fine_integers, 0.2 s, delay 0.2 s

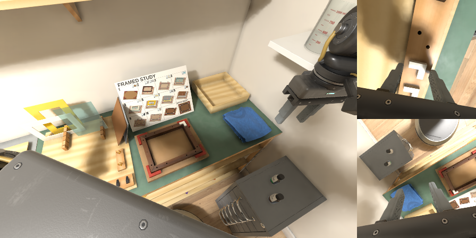R 450 -170 462, 0 0 -100, -42 91 0, 50. L 62 528 42, 0 0 -100, -76 -65 0, 52. Base. Head 20 52. Camera 121 26 767, 58 21 -79, 34 -94 0
44976,-17031,46189,6714,-30650,-1,5048,6249,52798,4182,-28523,13168,-20,5183,0,0,0,3476,9074

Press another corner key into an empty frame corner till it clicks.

44991,-17005,46184,6713,-30647,2,5048,6199,52822,3293,-28520,13166,-18,0,2,0,-3,3465,9074
